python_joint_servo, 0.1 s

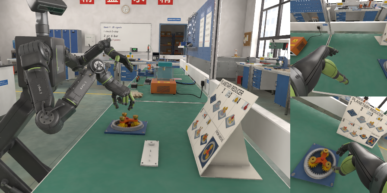R joints 17 32 -8 135 27 -102 51, 426 -225 126, 8 24 -97, 96 -29 1, 45, tips 15 17 124, 24 77 125, 6 77 125, -10 40 66, -22 39 60. L joints 22 69 0 127 74 -73 62, 437 273 254, 12 -53 -84, -98 -21 -1, 96, tips 15 12 123, 21 -106 124, 4 -106 125, -13 -107 122, -28 -104 102. Torso joints 404. Base. Camera 399 -1332 399, 11 97 -20, 99 -11 2
right.servo_j([0.291, 0.564, -0.148, 2.350, 0.472, -1.783, 0.882])
right.gripper.move(0.045)
right.move_thumb(0.015, 0.017, 0.124)
right.move_index(0.024, 0.077, 0.125)
right.move_middle(0.006, 0.077, 0.125)
right.move_ring(-0.010, 0.040, 0.066)
right.move_little(-0.022, 0.039, 0.060)
left.servo_j([0.382, 1.204, -0.001, 2.216, 1.293, -1.276, 1.089])
left.gripper.move(0.096)
left.move_thumb(0.015, 0.012, 0.123)
left.move_index(0.021, -0.106, 0.124)
left.move_middle(0.004, -0.106, 0.125)
left.move_ring(-0.013, -0.107, 0.122)
left.move_little(-0.028, -0.104, 0.102)
torso.move(0.404)
base.move(0.000, 0.000, 0.000)

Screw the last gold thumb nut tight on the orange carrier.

right.servo_j([0.194, 0.603, 0.055, 2.359, 0.589, -1.719, 0.874])
right.move_little(-0.021, 0.039, 0.060)
